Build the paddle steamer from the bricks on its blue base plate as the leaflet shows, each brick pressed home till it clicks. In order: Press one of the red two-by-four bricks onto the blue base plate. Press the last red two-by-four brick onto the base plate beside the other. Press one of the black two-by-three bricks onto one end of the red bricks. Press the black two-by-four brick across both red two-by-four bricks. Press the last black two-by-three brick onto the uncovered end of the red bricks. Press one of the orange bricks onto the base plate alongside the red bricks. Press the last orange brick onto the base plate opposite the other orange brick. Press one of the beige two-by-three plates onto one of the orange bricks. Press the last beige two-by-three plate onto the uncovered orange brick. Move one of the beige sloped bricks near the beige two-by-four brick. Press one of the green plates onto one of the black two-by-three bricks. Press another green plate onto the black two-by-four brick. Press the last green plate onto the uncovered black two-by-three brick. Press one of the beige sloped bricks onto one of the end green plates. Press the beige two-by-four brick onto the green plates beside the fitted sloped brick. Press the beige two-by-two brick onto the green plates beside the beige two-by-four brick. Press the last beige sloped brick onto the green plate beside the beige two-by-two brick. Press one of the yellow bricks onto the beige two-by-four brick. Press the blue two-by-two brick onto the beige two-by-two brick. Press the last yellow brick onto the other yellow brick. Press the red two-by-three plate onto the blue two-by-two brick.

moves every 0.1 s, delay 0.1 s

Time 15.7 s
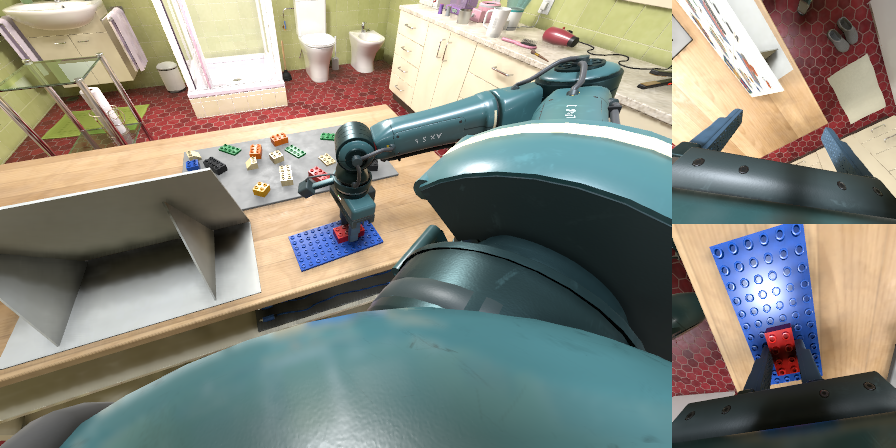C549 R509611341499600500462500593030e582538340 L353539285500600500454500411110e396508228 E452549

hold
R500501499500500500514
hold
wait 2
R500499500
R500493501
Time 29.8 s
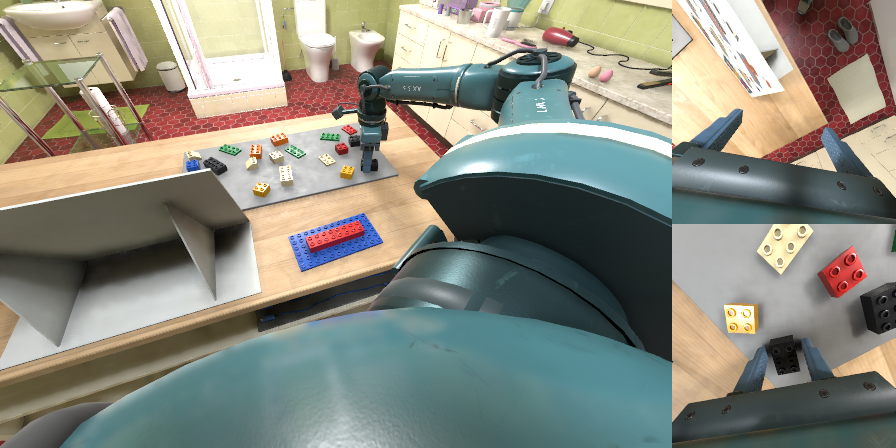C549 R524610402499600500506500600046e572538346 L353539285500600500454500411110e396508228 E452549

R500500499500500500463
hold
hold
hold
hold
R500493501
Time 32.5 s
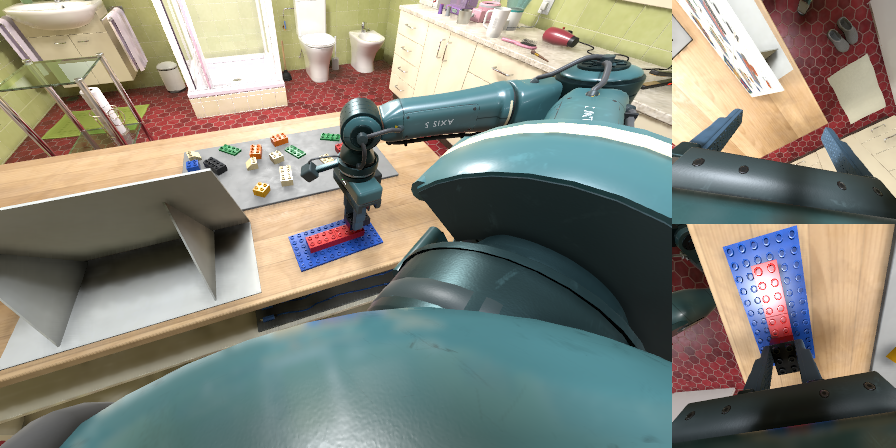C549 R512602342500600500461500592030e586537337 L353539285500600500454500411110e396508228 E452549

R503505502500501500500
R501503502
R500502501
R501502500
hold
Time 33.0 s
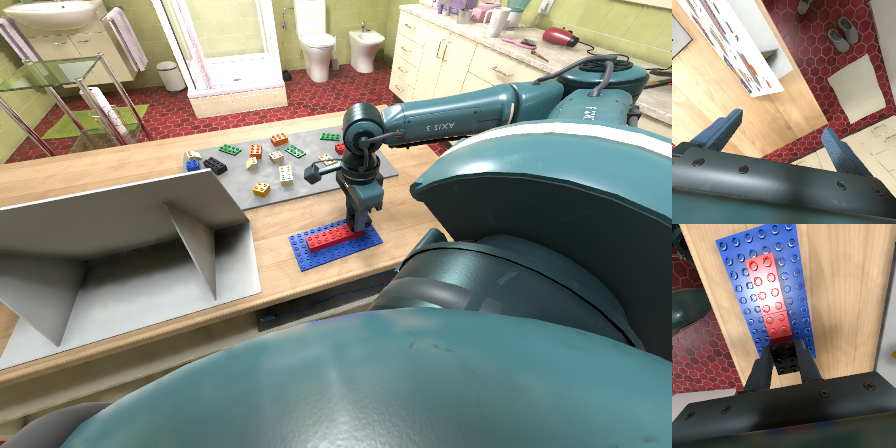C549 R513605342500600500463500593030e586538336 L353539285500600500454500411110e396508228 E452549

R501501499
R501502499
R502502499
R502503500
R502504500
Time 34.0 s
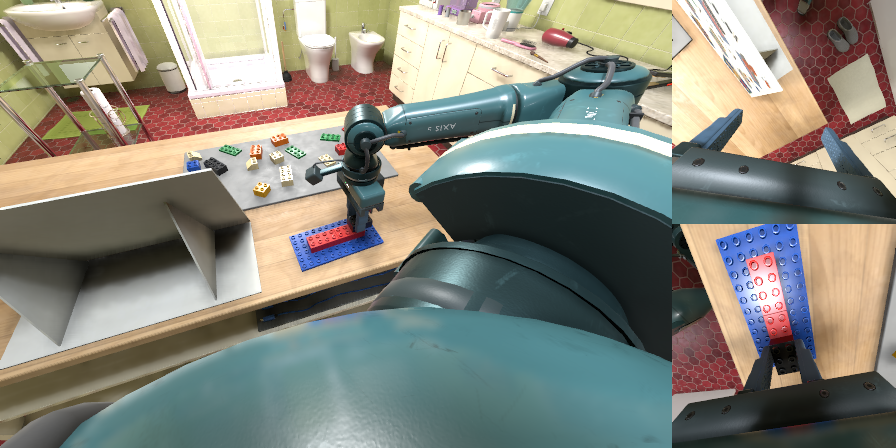C549 R513605343500600500463500593030e587538337 L353539285500600500454500411110e396508228 E452549

R502514500
hold
hold
hold
R502507501
R502501500500500500500
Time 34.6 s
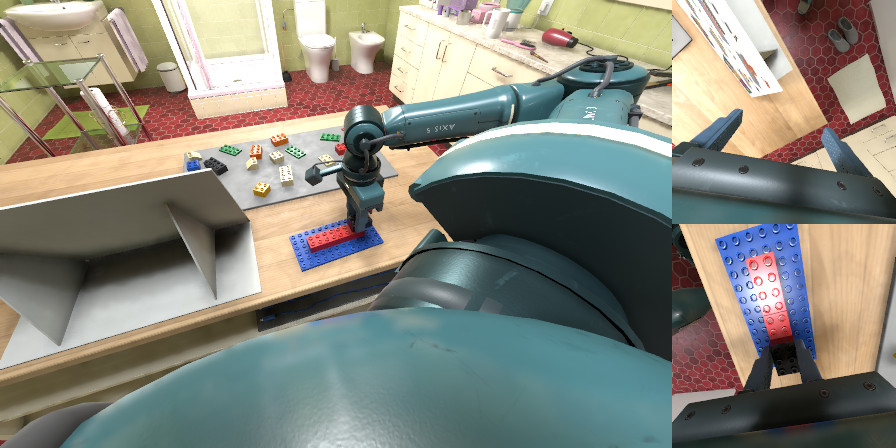C549 R513605343500600500462500593030e586538337 L353539285500600500454500411110e396508228 E452549

R500498500
R498496499
R497496499
hold
hold
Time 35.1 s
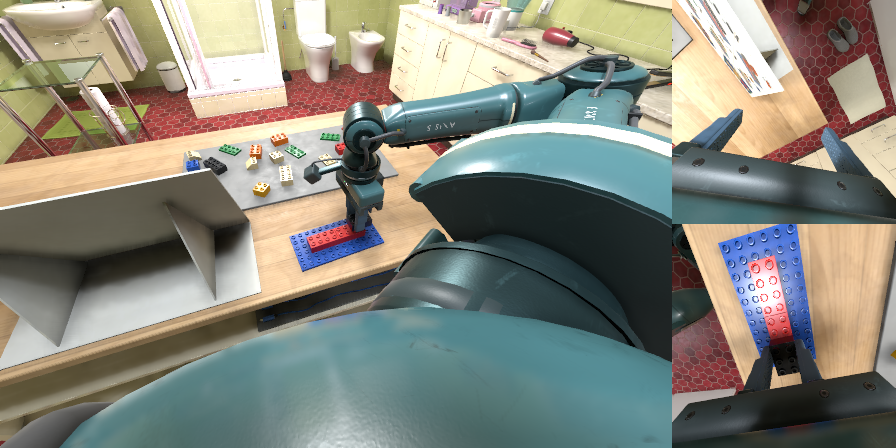C549 R513604342500600500462500593030e586537336 L353539285500600500454500411110e396508228 E452549

R500500500
hold
R501501500
R502502500500501500500
R502503499
R501502498
R500502500
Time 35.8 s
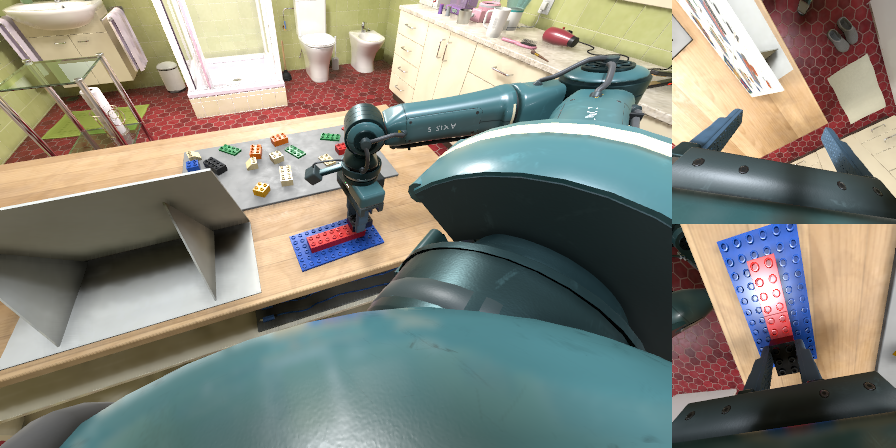C549 R513605342500600500463500593030e587537336 L353539285500600500454500411110e396508228 E452549

R500501502
R500501501
R501501499
R501501500
R500500502
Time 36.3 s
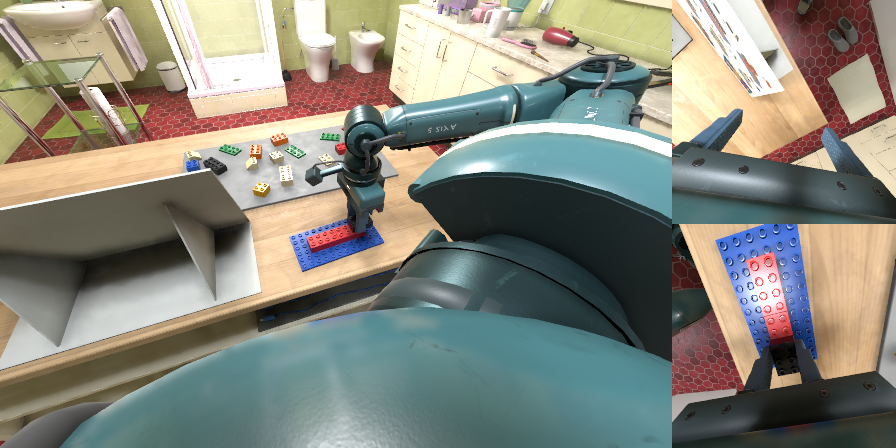C549 R513605342500600500463500593030e587538336 L353539285500600500454500411110e396508228 E452549

R500500501
R501500499
R501500499
R500500501
R501501501
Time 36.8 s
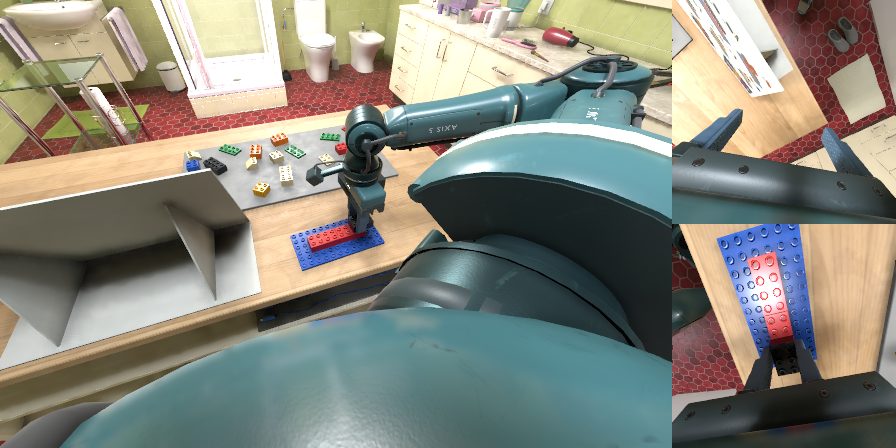C549 R514605342500600500463500593030e587537336 L353539285500600500454500411110e396508228 E452549

R501501499
R501500500
R500500502
R500501501
R499501499
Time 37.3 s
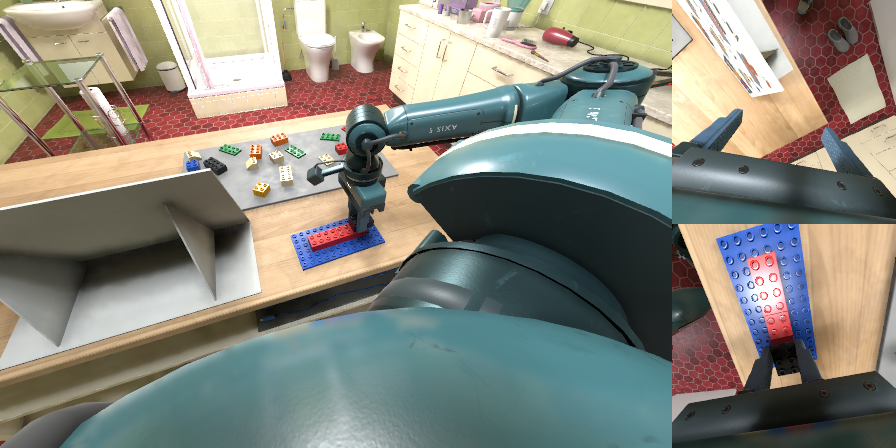C549 R514605343500600500463500593030e587537336 L353539285500600500454500411110e396508228 E452549

R499504498
R500506499
R500508499499500500500
R500509499
R500508499
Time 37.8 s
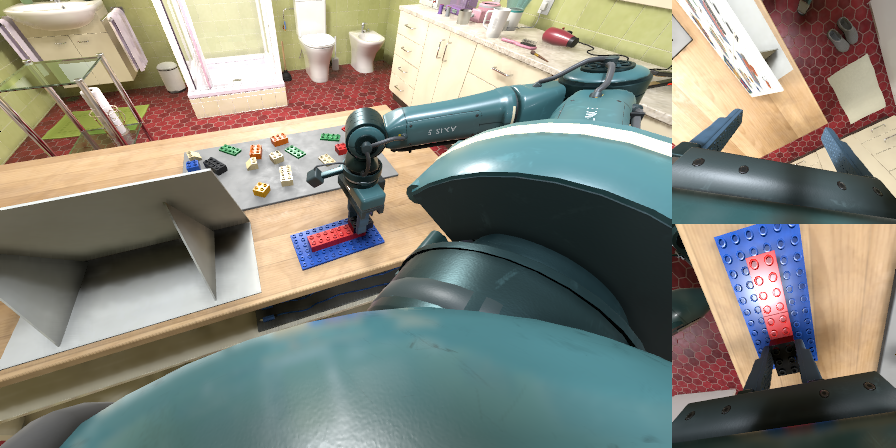C549 R514606343500600500463500593030e587538336 L353539285500600500454500411110e396508228 E452549

hold
R500509499
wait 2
R499505498
R498502498
R498501498
R499500498500500500514
hold
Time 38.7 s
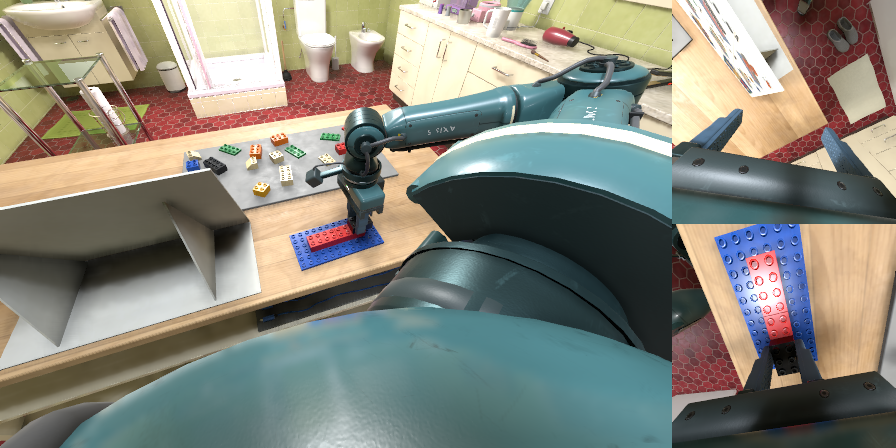C549 R513606342500600500463500593030e587538336 L353539285500600500454500411110e396508228 E452549

hold
hold
R500499500
R500493500499500500500
R498485502499500500503
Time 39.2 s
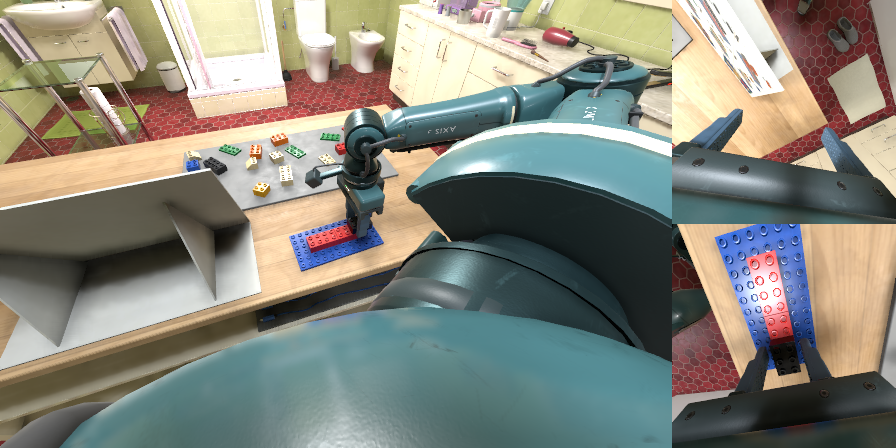C549 R513606342500600500464500593044e587538336 L353539285500600500454500411110e396508228 E452549

R492478511499503501500
R484475521499507503500
R475480532498510504500
R470489539498511505500
R466496542499512506500
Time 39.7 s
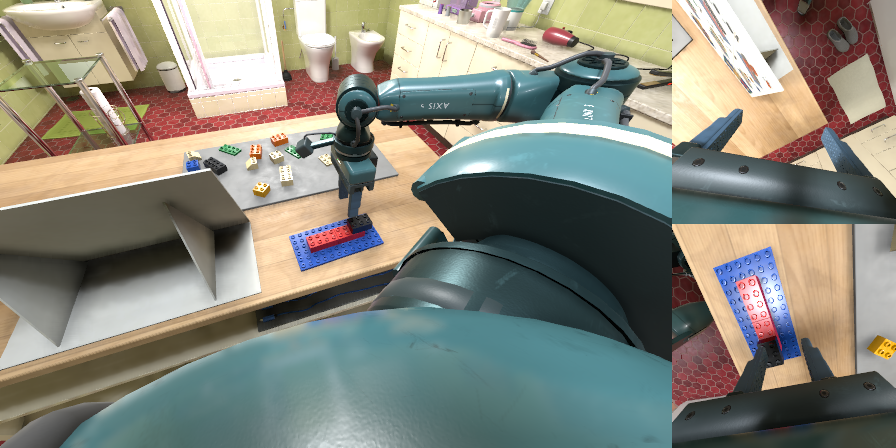C549 R507596350496600498471501596047e583537339 L353539285500600500454500411110e396508228 E452549

R465500541499513507500
R463501540500514507500
R462500539500514507500e470499515
R459500538501514507500e467498515
R457500536501514508500e466499513
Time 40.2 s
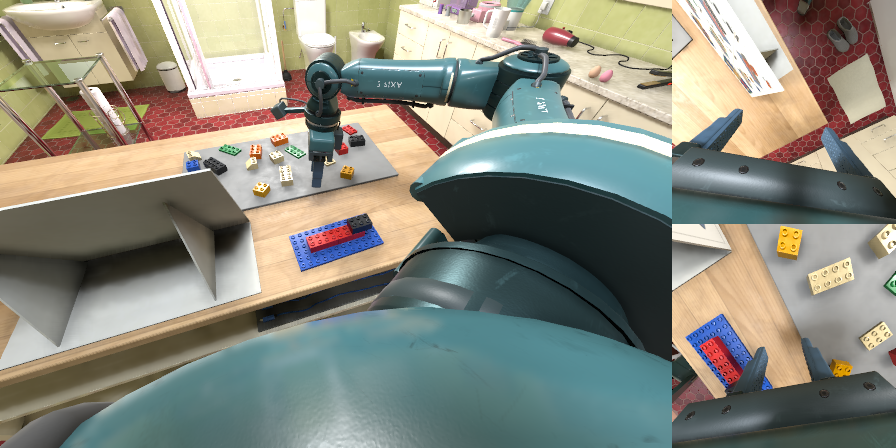C549 R488595371484599497495502600047e568538348 L353540285500600500454500411110e396508227 E452549

R456501533501514508500
R454500531502514508500
R452500527503514507500
R449500524503514507500
R448500521503514508500
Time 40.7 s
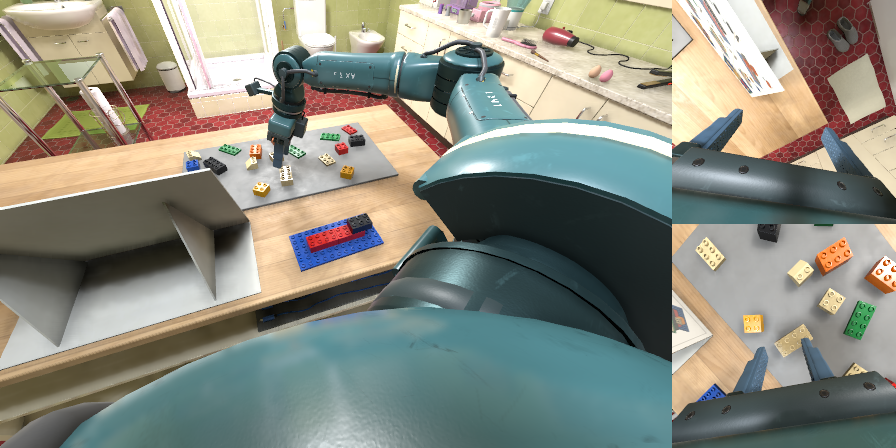C549 R465594388471596504520502598047e548538354 L353539285500600500454500411110e396508228 E452549

R447500518503514508500
R448500516503514507500
R446500514504513507500
R447501512504513506500
R447504510504513506500
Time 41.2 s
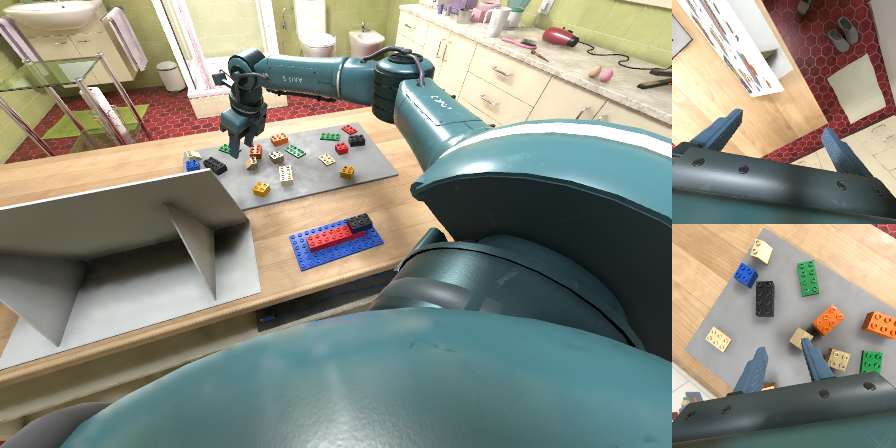C549 R438594397462591516543502590047e525541354 L353539285500600500454500411110e396508228 E452549

R453512508505512506500
R461519507505510505500
R476520505503507503500
R489515502502504502500
R497509501
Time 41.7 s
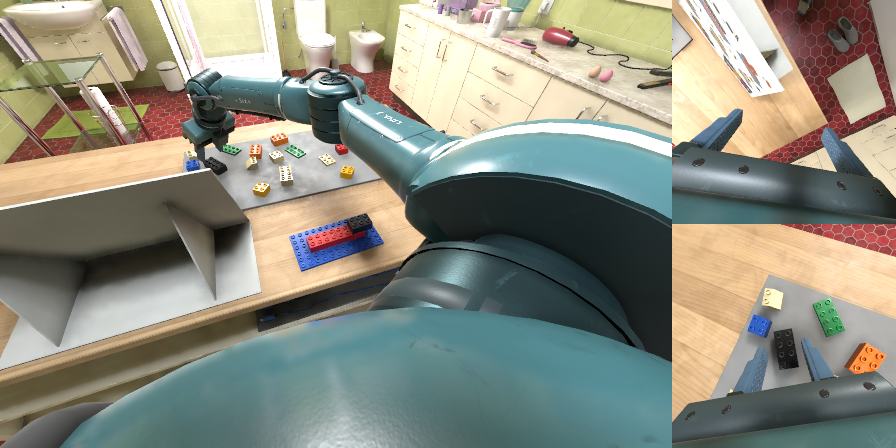C549 R416600401459587528559502580047e502545346 L353539285500600500454500411110e396508228 E452549

R499504501501501501500
hold
hold
R502507500
R502513501
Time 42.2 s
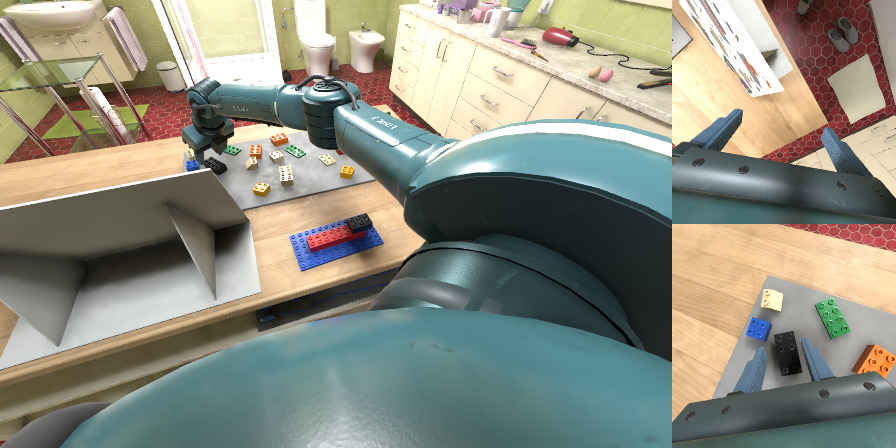C549 R415603402458586530561502579047e501546346 L353539285500600500454500411110e396508228 E452549

R501514501
R500511500
R500508499
R500505500
hold
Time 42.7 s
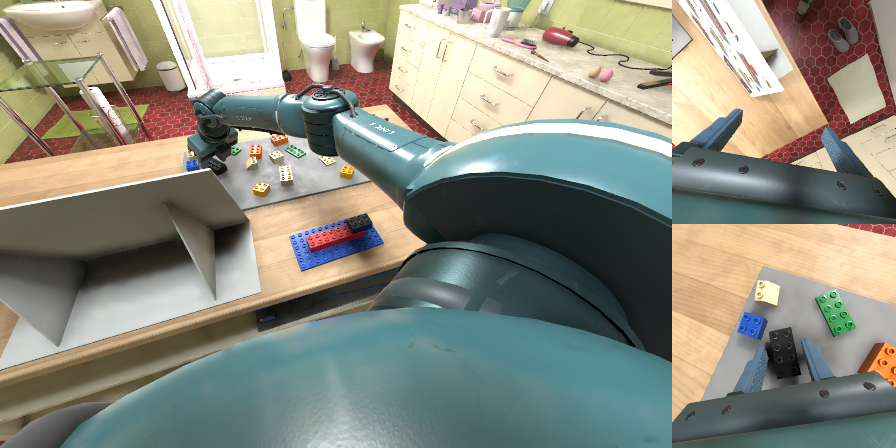C549 R416609402458586530561502579047e501549345 L353539285500600500454500411110e396508228 E452549

hold
hold
R500500500500500500460
R500500500500500500460
R500500500500500500460
R500500500500500500465
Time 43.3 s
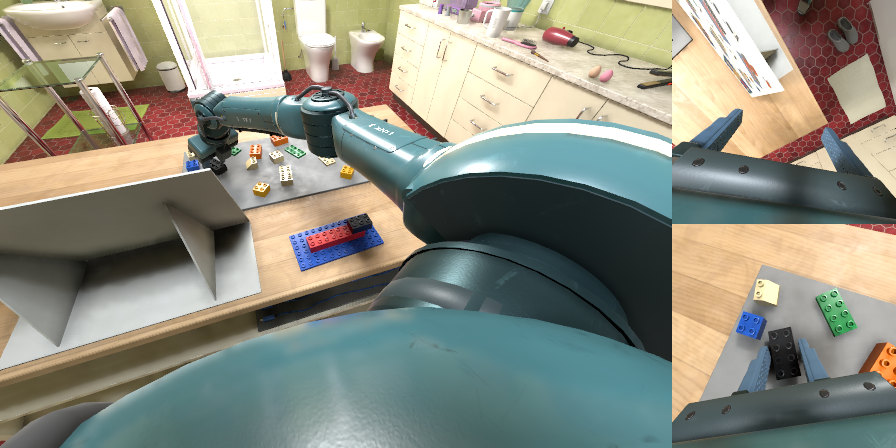C549 R416609402458586530561502579035e500550345 L353539285500600500454500411110e396508228 E452549

hold
hold
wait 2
R500493500
R501484500
R506471500500498500500
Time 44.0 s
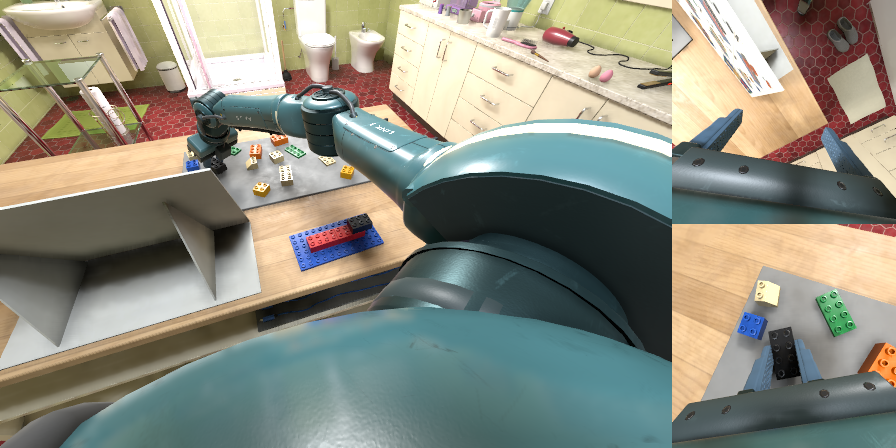C549 R416607402458586530561502579030e501549345 L353539285500600500454500411110e396508228 E452549

R513463499500494500500
R528466498500491500500e540479519
R541476496499489499500e552485518
R550488494499488499500e559492515
R552496493499487500500
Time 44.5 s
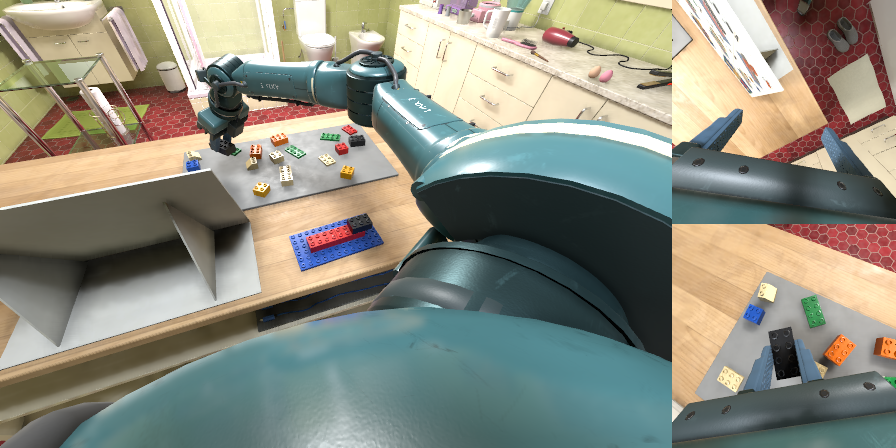C549 R429592401455586525550501587030e517541352 L353539285500600500454500411110e396508228 E452549

R553501491499486500500
R553501488499486500500
R553501485499486500500
R551501482499486500500
R549501477499485500500
